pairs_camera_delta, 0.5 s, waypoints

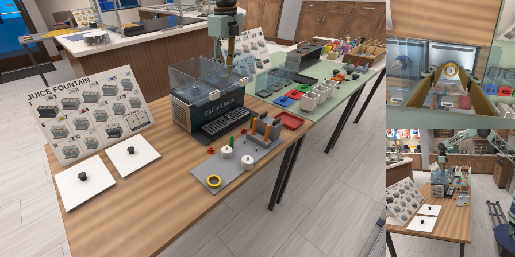R 143 -260 908, 7 79 60, 81 -40 44, 57. Base. Camera 558, -6 -79 -61

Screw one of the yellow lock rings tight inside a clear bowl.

position x=+0 y=+0 z=+0 rotation rx=-2.9 ry=-37.0 rz=-28.2 | base forward=+0 left=+0 turn_left=+0.0
